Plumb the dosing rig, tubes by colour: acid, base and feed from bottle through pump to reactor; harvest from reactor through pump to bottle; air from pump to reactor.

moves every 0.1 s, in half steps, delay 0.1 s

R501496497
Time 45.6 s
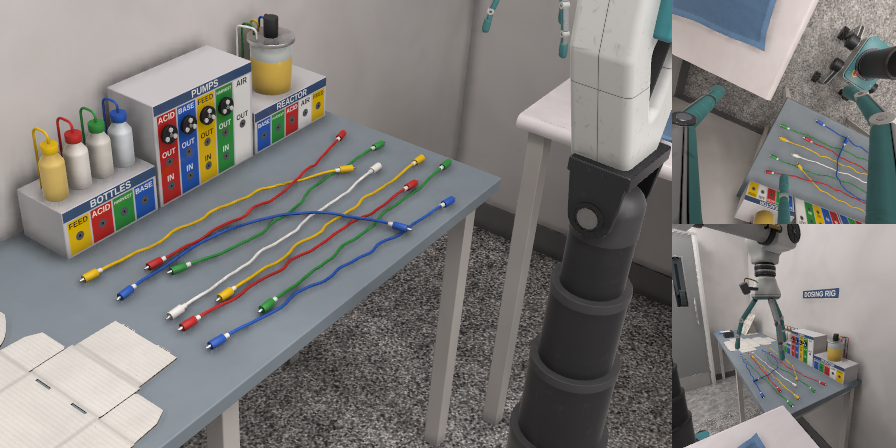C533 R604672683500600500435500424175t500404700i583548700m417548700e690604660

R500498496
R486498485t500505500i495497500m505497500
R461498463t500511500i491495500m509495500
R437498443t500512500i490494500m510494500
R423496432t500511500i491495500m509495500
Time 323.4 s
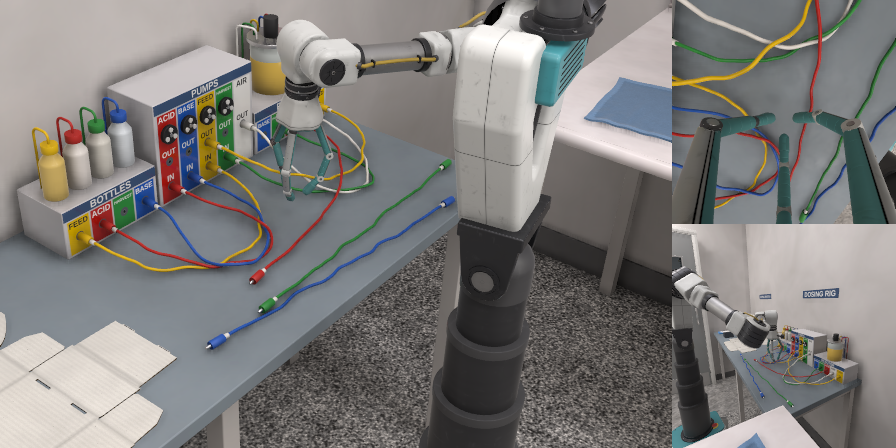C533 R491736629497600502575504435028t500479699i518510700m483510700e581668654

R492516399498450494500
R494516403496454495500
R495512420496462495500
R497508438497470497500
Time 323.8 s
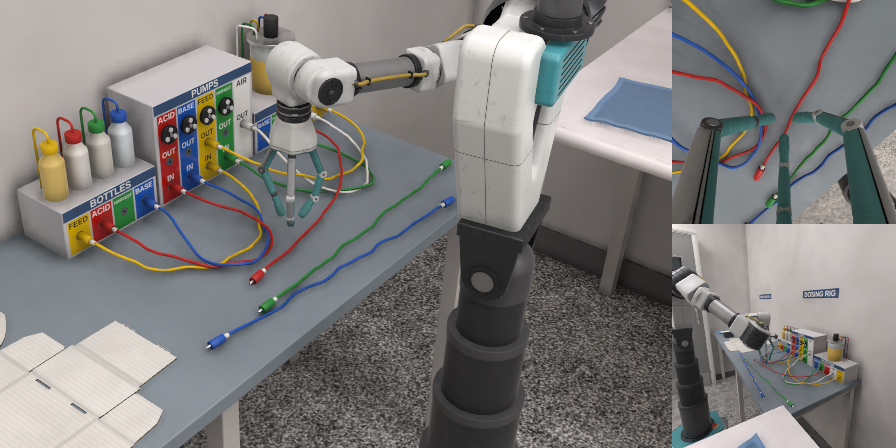C533 R490738615499600500589501453028t500479699i518510700m483510700e574673651

R498504463
hold
hold
hold
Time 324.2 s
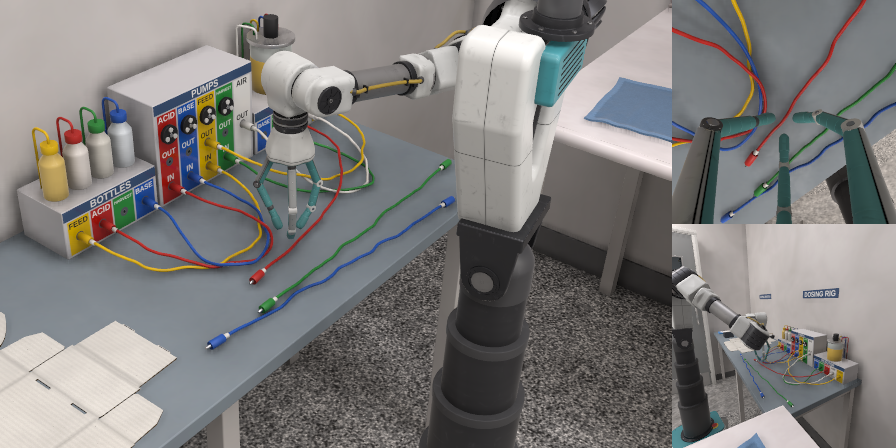C533 R489739611500600500592500460028t500479699i518510700m483510700e572674650

hold
R491504480
R482510458
R468522426
R458528409
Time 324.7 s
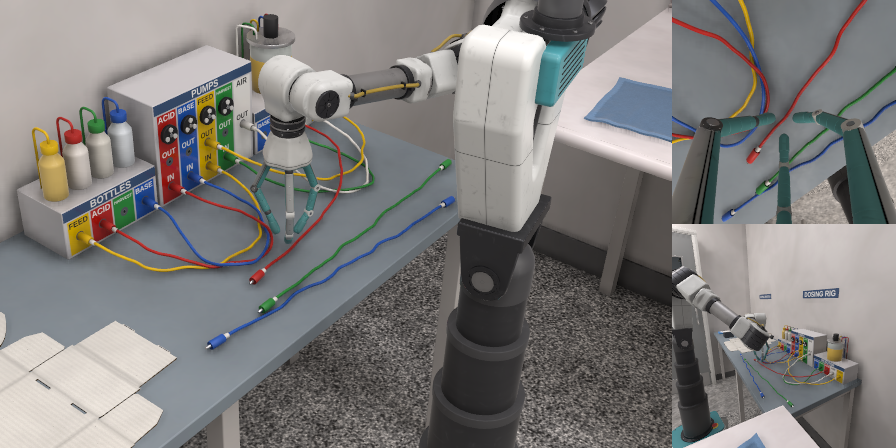C533 R486741603500600499592500460028t500479699i518510700m483510700e568676647

R461536412e447544446
R469538432e462538456
R484536459
R493528479t500503500i497499500m502498500
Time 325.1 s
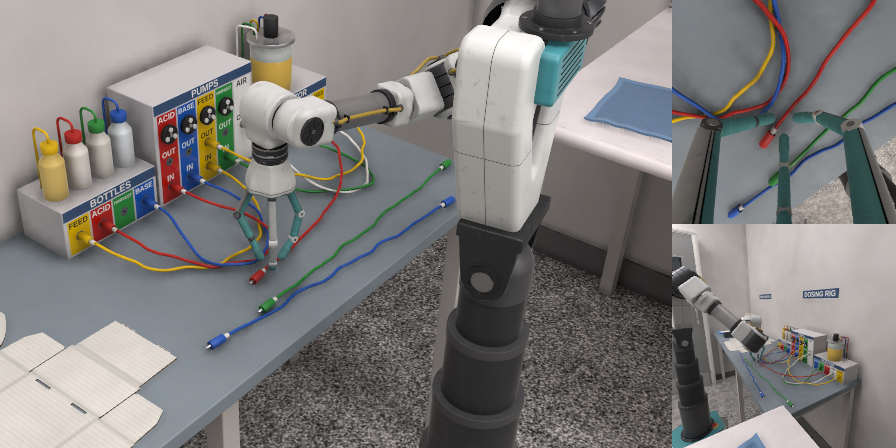C533 R481748593501600500592499460028t500479699i518510700m483510700e560683639

R498518492t500505500i495497500m504497500
Rt500505500m504497500
R501504497t500505500i496497500m504498500
R501504497t500505500i496497500m504498500
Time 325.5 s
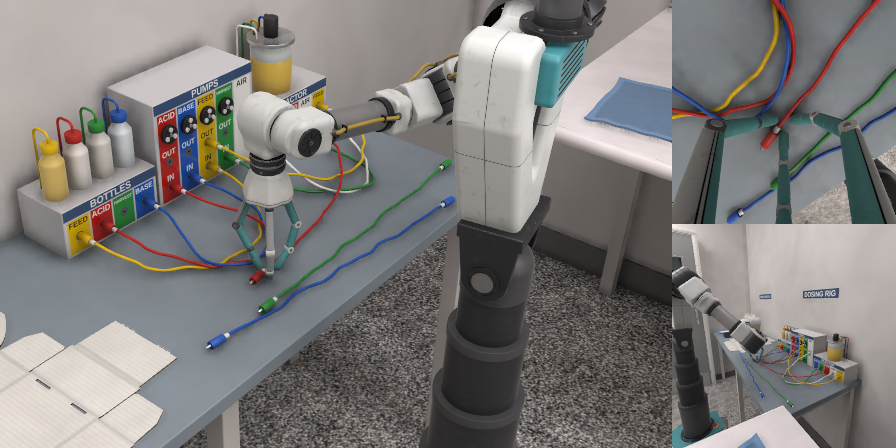C533 R481749593500600500592500460016t500486699i513508699m487507699e560684638

Rt500505500i496498500m504498500
Rt500505500i496498500m504498500
Rt500505500i496498500m504498500
R503502497t500505500i496497500m504497500
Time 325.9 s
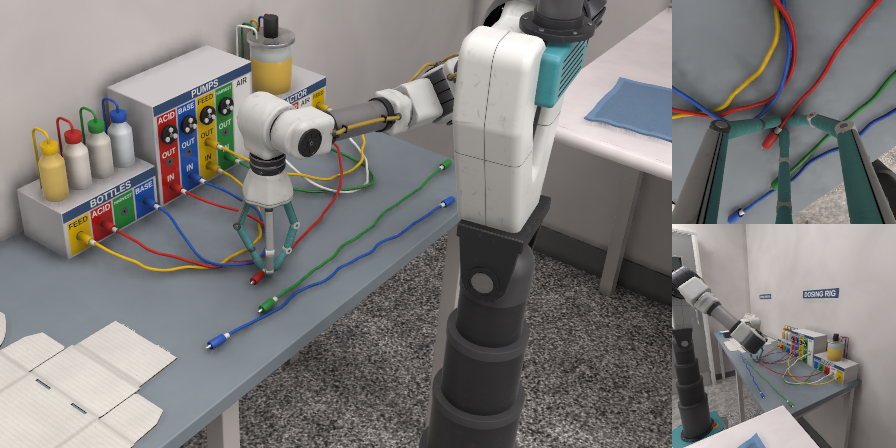C533 R480749593500600500592500460010t500489700i510507700m491506700e560684638

R503488497t500506500i496497500m500499500
R503472497t500507500i495497500
R501456497t500503499i494496499
R501450497
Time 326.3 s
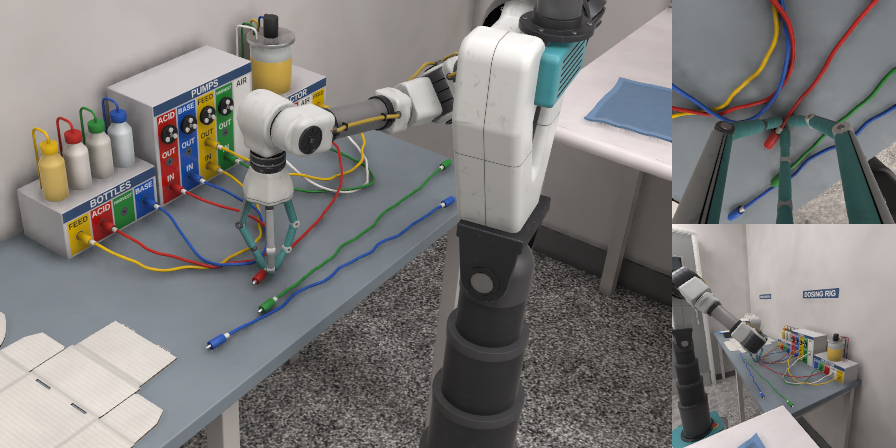C533 R481746593500600499592500460009t500491701i509507701m491508700e559683639

R501462497i493494498
Rt500504498i496497498m501497499
Rt500509497i491494496m506495497
hold
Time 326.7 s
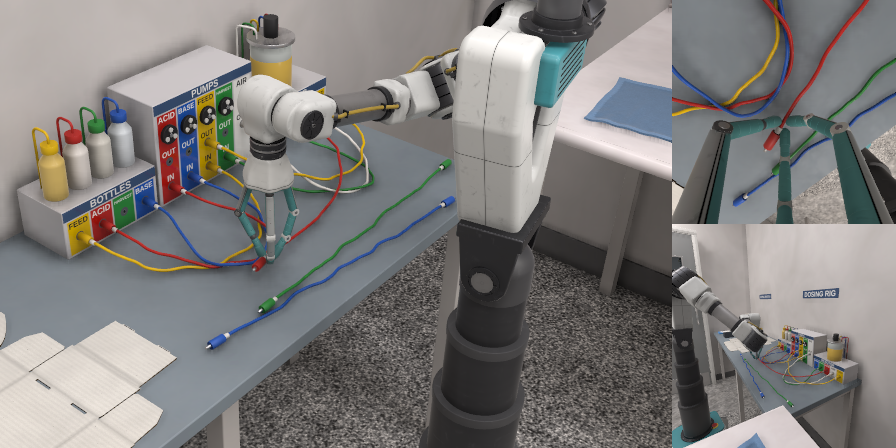C533 R481741592500600499592500460007t500490700i508505701m492507699e558682640

hold
Rm505494498
hold
Rm505494498
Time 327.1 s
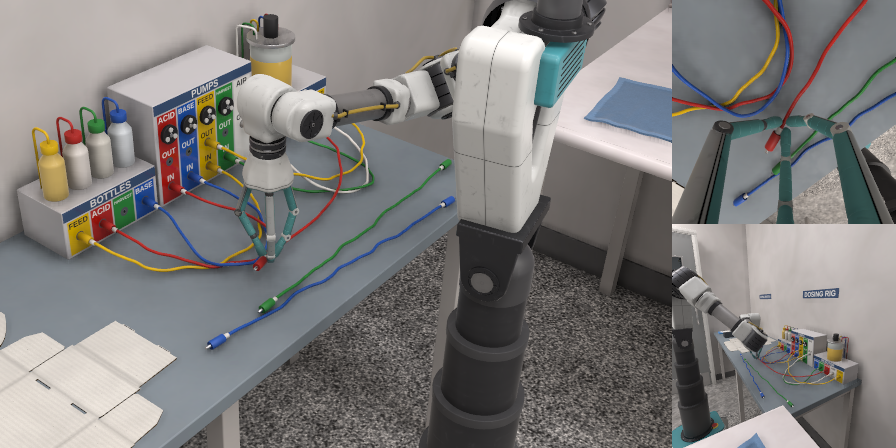C533 R481741592500600499592500460006t500491700i508505701m493507699e558682640

Rt500509497i490494496
Rm505494498
hold
R500498500502502499500m506493498
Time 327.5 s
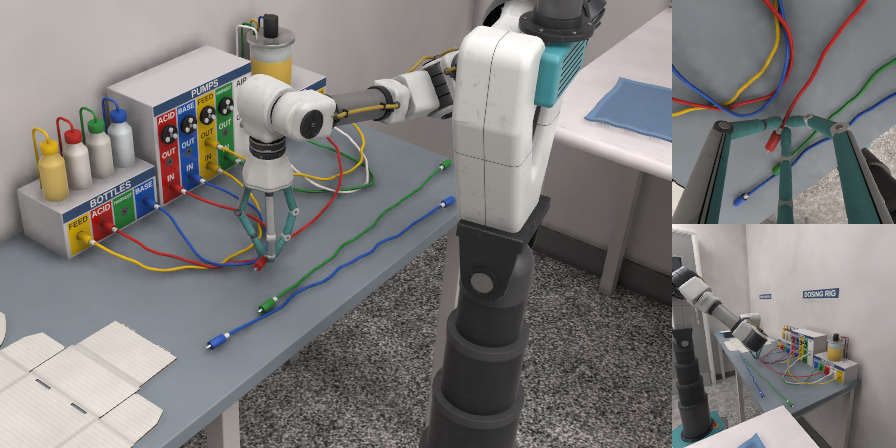C533 R481741593500600499592500460006t500491700i508505701m494507699e558682640

R499494503503506501500t500510497i489494496
R494488508503514501500i489494495m506493497
R487478517501526504500
R481472525502536506500i488493495e497484511
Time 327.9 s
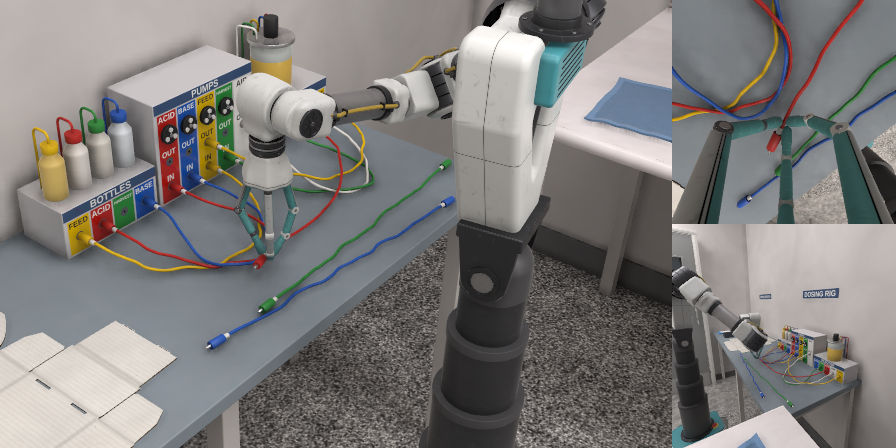C533 R480740594499600500589501454005t500491700i508505700m496508699e558681640

R478466528504544507500m505492497e494474521
R475464531504546507500t500510496
R475464533504548507500t500508498i491495497m501494499
R475464533502548508500e494480515
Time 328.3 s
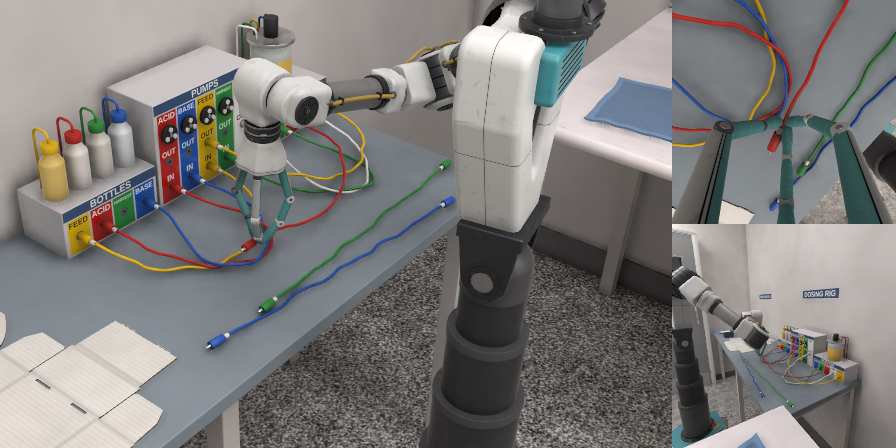C533 R475734600496600503572505431004t500491700i508505701m497507698e556678642

R475464533502550508500e494472521
R475466533501548508500t500508497i491494496e495474518
R473472534501548508500
R473480534501548508500
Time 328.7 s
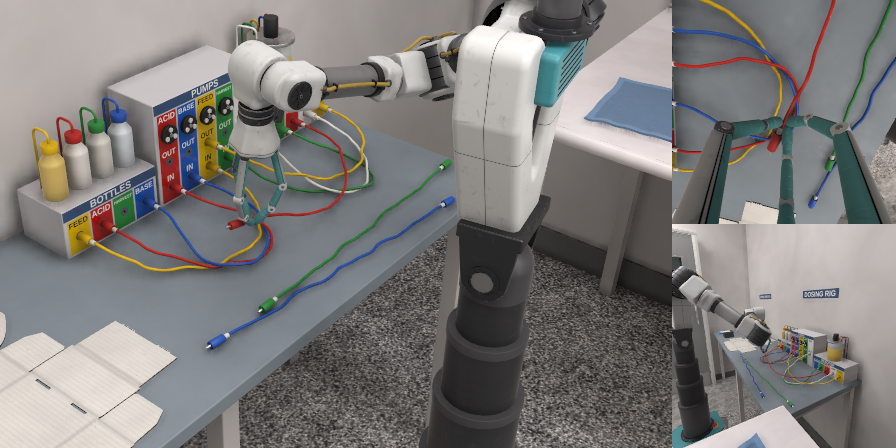C533 R471729606493600505553508415004t500491700i508505701m497507698e555675644

R472488537501550510500
R472494537501548510500
R473498538501548510500
R473498538499548511500
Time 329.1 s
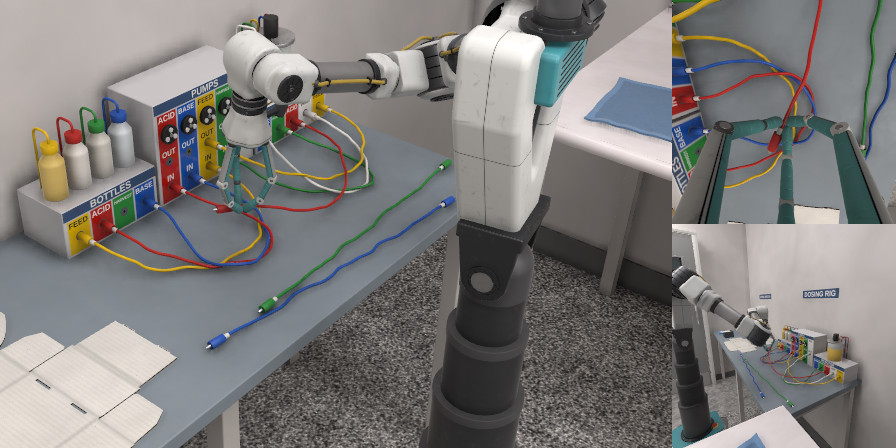C533 R466728612489599508527511404004t500491700i508505700m497507698e555676644

R471498539499548511500
R470498537499548511500
R471498539499548511500
R472500537497548511500
